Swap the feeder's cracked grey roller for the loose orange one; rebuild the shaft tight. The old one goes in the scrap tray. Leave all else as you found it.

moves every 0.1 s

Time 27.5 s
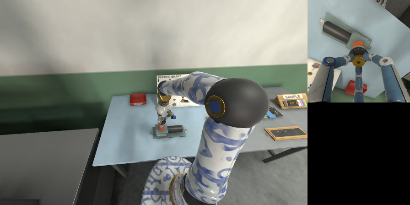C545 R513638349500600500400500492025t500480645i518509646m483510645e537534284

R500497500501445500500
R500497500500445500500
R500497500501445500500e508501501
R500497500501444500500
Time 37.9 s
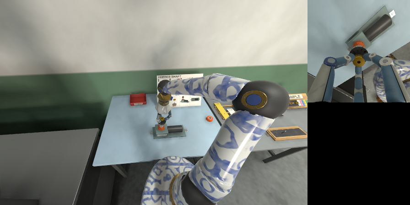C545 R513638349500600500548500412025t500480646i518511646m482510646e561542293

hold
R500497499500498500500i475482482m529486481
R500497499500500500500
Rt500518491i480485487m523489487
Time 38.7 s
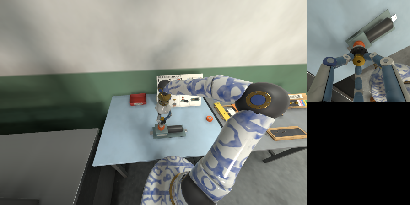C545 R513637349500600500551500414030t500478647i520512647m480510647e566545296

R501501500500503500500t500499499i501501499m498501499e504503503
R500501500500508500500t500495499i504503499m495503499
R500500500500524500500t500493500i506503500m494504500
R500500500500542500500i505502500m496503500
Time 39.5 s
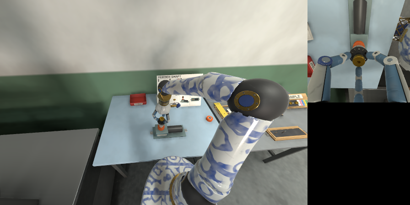C545 R513638349500600500462500408043t500470646i526514646m474515647e555538290

R500499500500554500500
R500499500500554500500
R500500500499554500500
R500500500499554500500
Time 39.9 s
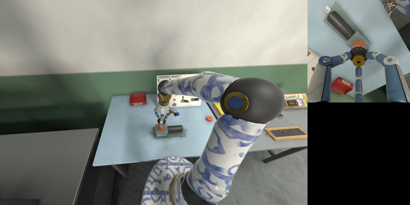C545 R513638349500600500404500471043t500471646i526514646m474515647e548536287

R500500500499554500500
R500500500500554500500
R500499500500554500500
R500499500499554500500
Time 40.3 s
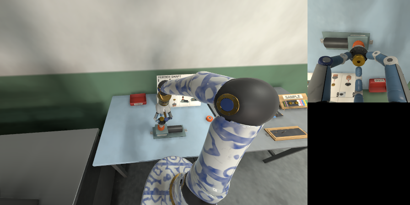C545 R513638349500600500412500547043t500471646i526514646m474515647e543535286

R500500500499554500500
R500500500500554500500
R500500500500554500500
R500500500499554500500
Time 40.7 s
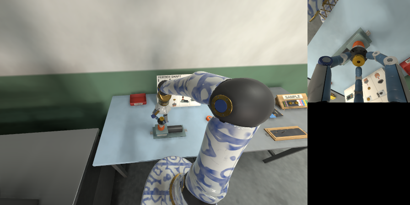C545 R513638350500600500462500592043t500471646i526514646m474515647e540534285

R500500500499554500500
R500500500500554500500
R500499499500554500500e499500498
R500499500500554500500
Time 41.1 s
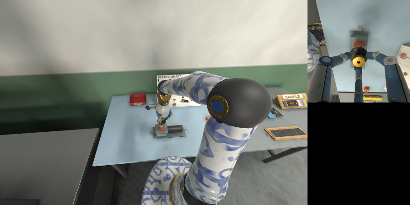C545 R513637349500600500547500588043t500471646i526514646m474515647e538534284

R501500500500554500500
R500500500500554500500
R500500500500554500500
R500500500500554500500
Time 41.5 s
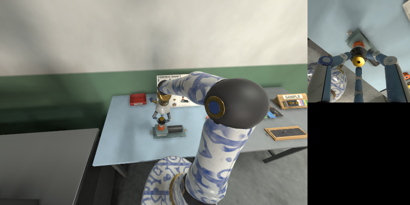C545 R513638350500600500596500529043t500471646i526514646m474515647e537534284

R500500500500554500500
R500500500500554500500
R500499500500554500500
R500499500500554500500
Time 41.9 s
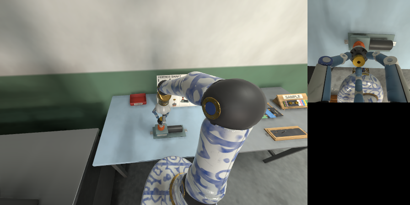C545 R513637349500600500588500453043t500471646i526514646m474515647e535534283

R500500500500554500500
R500500500500551500500
R500500500500533500500
hold
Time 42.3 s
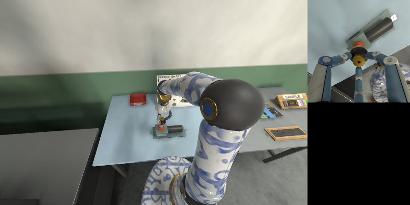C545 R513638349500600500549500413043t500471646i526514646m474515647e534534283

R500500500500502500500
hold
hold
R500499500500499500500t500502500i498499500m502499500
Rt500508500i493497500m507496500
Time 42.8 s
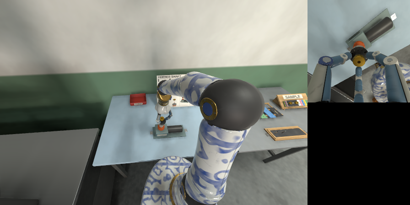C545 R513638349500600500548500412042t500471646i525514646m474515647e534534283

R501499500500499500500t500512500i490495500m510494500
R501500500500498500500t500511500i490495500m511494500
R500500500500497500500t500502499i497498499m504498498
R500500500500493500500t500510494i488493493m514492492
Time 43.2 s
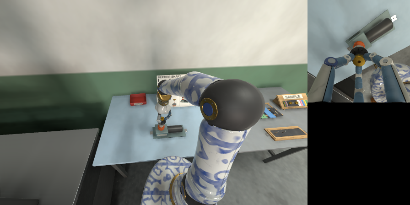C545 R513637350500600500550500414028t500479648i519511647m481511648e534534283

R500500500500475500500t500518489i478487485m524486484
R500500500500456500500t500516491i480488488m521488487
R500499500500447500500i482488489
R500499499500445500500t500517491i480486487m524488485
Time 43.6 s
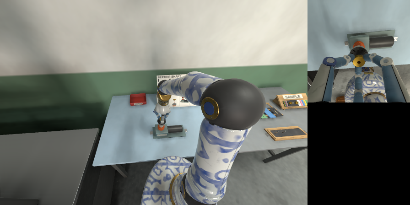C545 R513638349500600500591500459025t500480645i517511645m481510646e535534283

R500499500500445500500t500520490i477485485m527487483
R500499500500445500500t500521489i476484483m527486482e507500501
R501498500500445500500
R501498500500445501500
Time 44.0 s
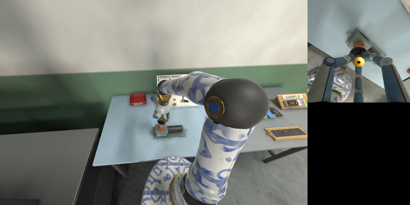C545 R513638349500600500596500527025t500480645i517511645m482510646e537534284

R500499500500444500500
R501499500501445500500
R501498500501445500500
R500498500500445500500
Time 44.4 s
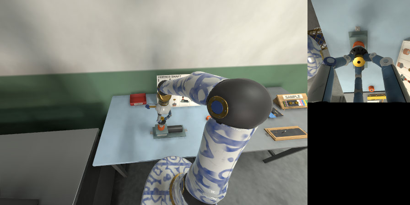C545 R513638349500600500538500592025t500480645i517511645m482510646e538534284

R500498501500445500500
R500498501500445500500
R500498500500445500500
R500498501500445500500e508500502
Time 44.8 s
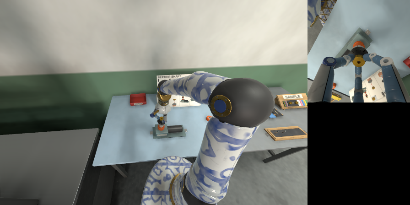C545 R513637349500600500461501592025t500480645i517510645m481509646e540534284

R500498501501444500500
R500498501501444501500i476484484m527487483
R500498500500445500500
R500498501500445500500
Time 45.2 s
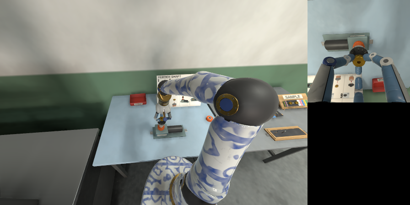C545 R513638349500600500407500536025t500480645i518510645m482510646e543535285

R500498500501445500500
R500498500501445500500e511502503
R499498500500445500500
R500498500500445500500
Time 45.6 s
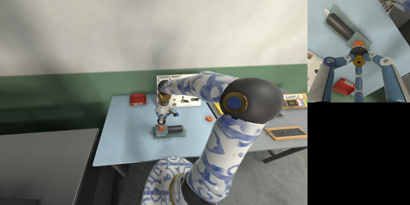C545 R513638349500600500409500459025t500480645i518510645m482510646e547536287

R500497500500445500500
R500497500501445500500
R500497500501445501500
R500497499500445501500
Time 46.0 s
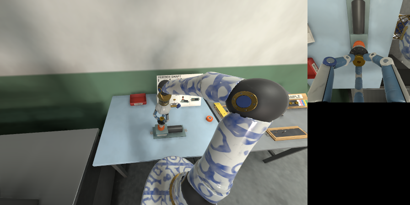C545 R513637349500600500466500406025t500480645i518510645m482510646e553537289

R500497499500445500500
R500497499501445500500e523511510
R500497499501445500500
R500497499500449500500e537524520
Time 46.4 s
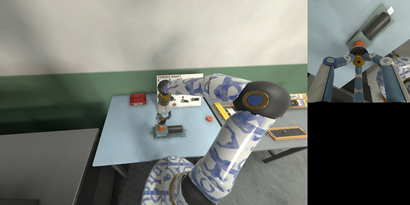C545 R513637349500600500543500410025t500480645i518510645m482510646e562542293

R500496499500467500500
hold
R500497499500498500500
hold
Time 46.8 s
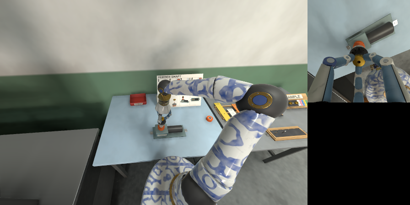C545 R513637349500600500560500420025t500480645i518510645m482510646e569547298

Rt500516492i481487488m521489488e503502501
Rt500506498i493495497m508496497
R500498499500501500500t500499500i501500500m499500500e506505503
Rt500499500i501501500m499501500e507506504
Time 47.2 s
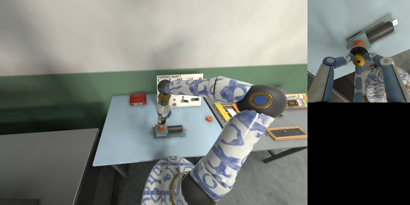C545 R513637350500600500560500420028t500478646i520511646m481510647e571548299

R501499499500502500500t500499499i501501499m499501499
R500500500500503500500t500499499i501501499m499501499e503503502
R500501500500507500500t500495500i504503500m495503500
R500501500499525500500t500494500i505503500
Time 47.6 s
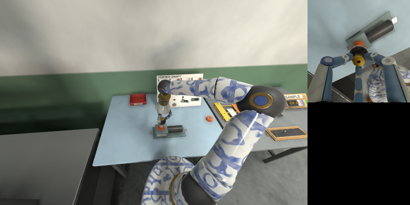C545 R513637349500600500552500415035t500475646i522513646m478512646e572550299

R500500500499544500500t500495501i504503501
R499499500500553500500e473479483
R500499500500555500500
R500499500500555500500m499501500
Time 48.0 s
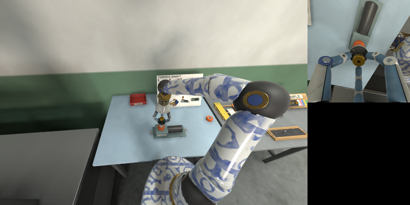C545 R513637349500600500489500401042t500471647i525515646m475514646e562542294

R500500500500555500500
R500500500500555500500
R500499500499555500500
R500499500499554500500
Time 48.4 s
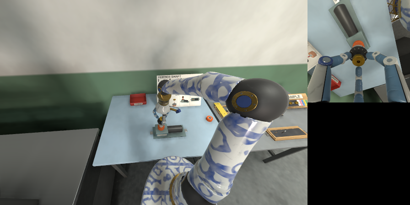C545 R513637349500600500415500447043t500471647i525515646m474515646e553538289

R500499501500554500500
R500500500500555500500
R500500500499555500500
R500500500499555500500
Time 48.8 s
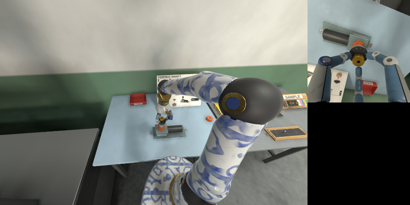C545 R513637349500600500403500523043t500471647i525515646m474515646e546536287

R500499500500555500500
R500499500500555500500
R500500500499555500500
R500500500499555500500
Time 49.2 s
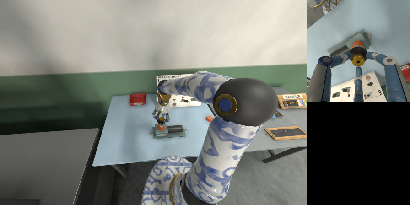C545 R513637349500600500449500586043t500471647i525515646m474515646e542535285

R501500500500554500500
R500500500500554500500
R500500500500555500500
R500499500500555500500e498500499
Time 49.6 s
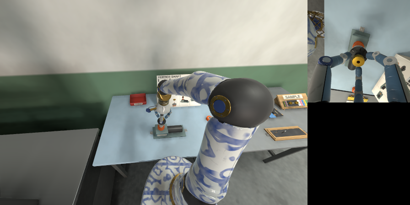C545 R513637349500600500515500599043t500471647i525515646m474515646e539534284

R500499499500555500500
R501500500499555500500
R500500500499555500500
R500500500500555500500
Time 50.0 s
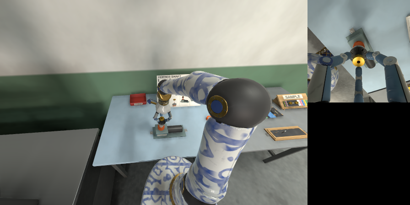C545 R513637349500600499587500550043t500471647i525515646m474515646e538534284

R500500500500555500500
R500500500500555500500
R500500500500555500500
R500499499500555500500
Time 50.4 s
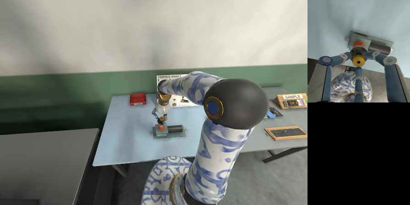C545 R513637349500600500596500473043t500471647i525515646m474515646e536534283

R500499500500555500500
R500500500500555500500
R500500500500551500500
R500500500500533500500
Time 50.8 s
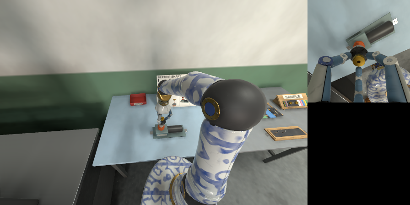C545 R513637349500600500552500415043t500471647i525515646m474515646e535534283

R500500500500513500500
hold
R500499500
Rt500503500i498499500m502499500
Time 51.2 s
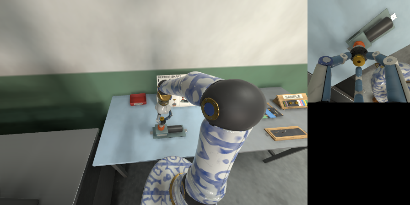C545 R513637349500600500548500412043t500471647i525515646m474515646e534534283

Rt500508500i493496500m507496500
R500500500500499500500t500512500i490494500m510494500
Rt500511500i490494500m510494500
R500500500500498500500t500502498i497498498m503498498
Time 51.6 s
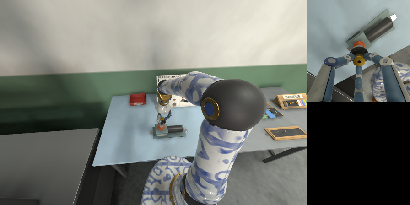C545 R513637350500600500549500413028t500479648i519512648m480511648e534534283

R500500500500497500500t500510494i486492492m513492492
R500501500500492500500t500518489i476486483m523487484
R500500500500475500500t500522488i473484481m527485482
R500499500500456500500i474484482m526486483
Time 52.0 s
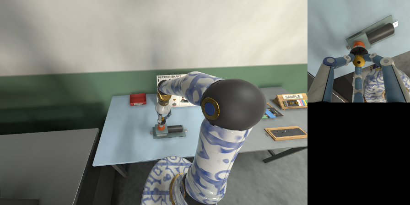C545 R513637349500600500569500428025t500480645i517511645m481510645e535534283

R500498500500446500500t500520489i475484483
R500498500500444500500e506500501
R500499500501444500500i476483484
R500498500501445500500
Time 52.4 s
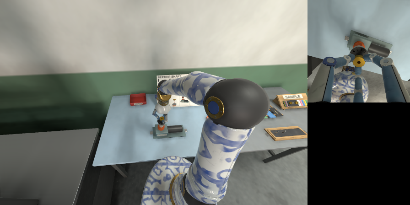C545 R513637349500600500599500490025t500480645i517512645m481509645e536534283

R500498500500445500500
R500499500500444500500
R500498500500444500500m527488484
R500498500501444500500
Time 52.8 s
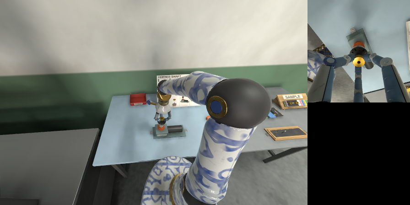C545 R513637349500600500576500564025t500480645i517511645m481509645e538534284

R500499500500444500500
R500498500500444500500e508501502
R500498501500444500500
R500498501501445501500i477482483
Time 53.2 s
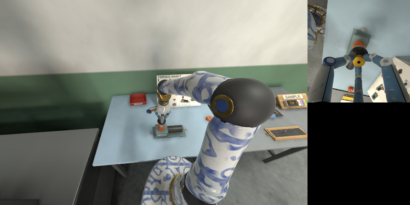C545 R513637349500600500496500600025t500480645i517511645m481510645e540534285

R500498501501444500500
R500498501501444500500
R500498500500444500500
R500498500500444500500
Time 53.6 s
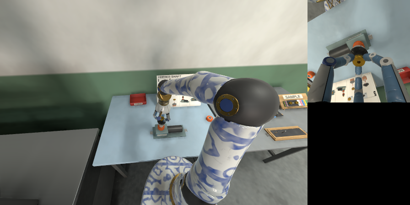C545 R513637349500600500425500566025t500480645i518510645m482510645e543535285

R499498500500444500500e510502504
R499498500501445500500
R500498500501445500500
R500498500500444500500
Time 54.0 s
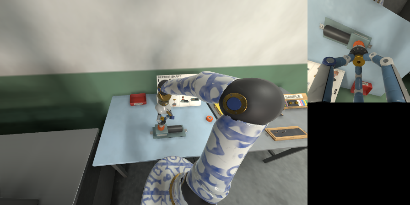C545 R513637349500600500400500502025t500480645i518510645m482510645e546535286

R500498500500444500500
R500498500500444500500e517505506
R500497500500444500500
R500497500500444501500
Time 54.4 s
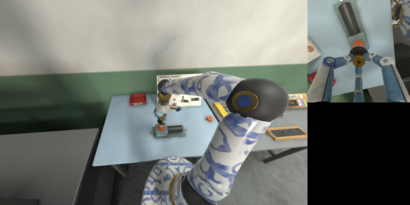C545 R513637349500600500437500422025t500480645i518510645m482510645e553538289

R500497499501445501500
R500499499501445500500
R500500500500444500500
R500500500500444500500
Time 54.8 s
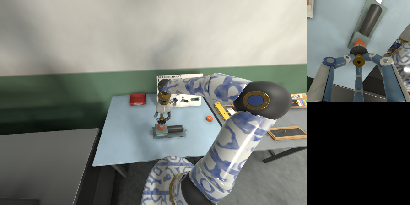C545 R513636350500600500502500400025t500480645i518510645m482510645e562542293

R500500499500445500500
R500499499500448500500i475485484e532526521
R500499500500467500500e527523518
R501500501500488500500
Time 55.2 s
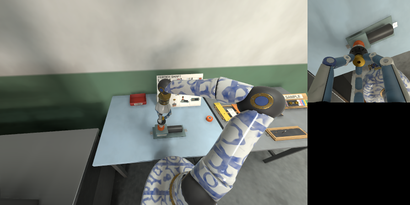C545 R513636349500600500566500425025t500480645i518510645m482510645e573551300

R499500499500498500500
hold
hold
R500492500t500519490i476485484m524488485e505503500
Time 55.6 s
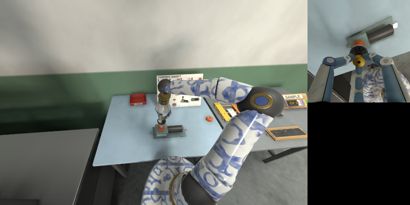C545 R513636349500600500566500425025t500480645i518510645m482510645e573551300

R499483499500501500500t500517492i478486486m522489487e508505501
R496476495500504500500t500516492i479487487m521489488e503500496
R491475490500507500500t500515493i480488488m520490489
R482483482500512500500m519490489
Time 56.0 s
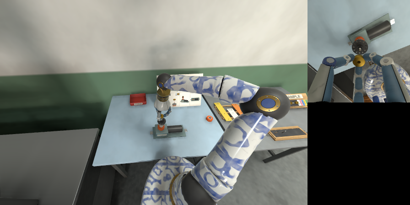C545 R510626347500600501561501421025t500480645i518510646m482510645e575551299

R475493476499517500500t500514494i481488489m519491490
R471499473499520500500m518491490
R471500472500520500500i482489490
R471501472500520500500
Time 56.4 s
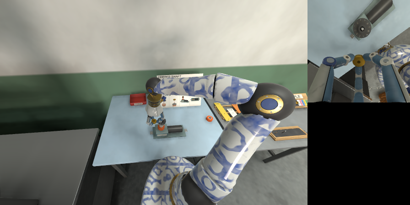C545 R498626335500600501536501407026t500479646i518510646m482510645e566543293

R472502472499520500500e471482483
R473507474499520501500m517492491e469483482
R476513476499520501500
R479523480500519501500
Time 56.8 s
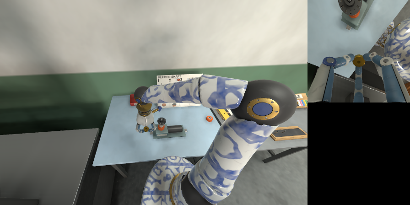C545 R488631325500600500508500400026t500479646i518510646m482510645e553537287

R482532483500519500500
R487543488500518500500
R493551494499516500500
R498556498500514501500
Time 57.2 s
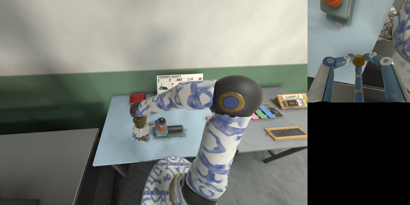C545 R483649321501600499483500401026t500479646i518510646m482510645e543537292

R500557500500513501500
R501556499501512500500
R501553500501511500500
R501543500501508500500
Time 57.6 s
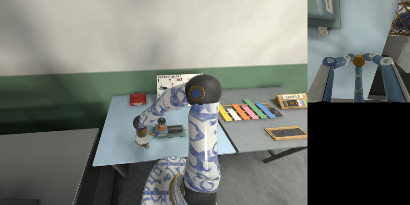C545 R483672320500600499466499406026t500479646i518510646m482510645e533545306

R501532500501505500500
R501522500
R500516499500501500500
R501508500
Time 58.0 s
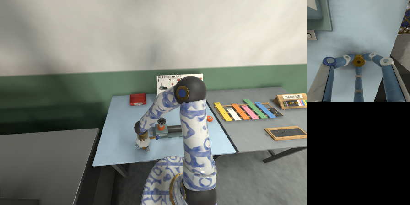C545 R483681320500600499463500407026t500480645i518510646m482510645e527550312

hold
Ri482490490m517490491
hold
Rt500510495i486492493m513492493
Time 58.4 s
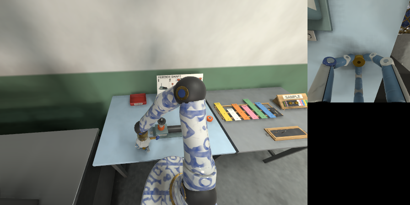C545 R483681320500600500463500407026t500480645i518511645m481510645e527550312

R500501500t500504499i495497498m505498498
R500500500t500499500i501500500m500501500
R500499500t500499500m500501500
R500499500t500498500i502500500m499501500
R500499500t500498500i502500500m499501500
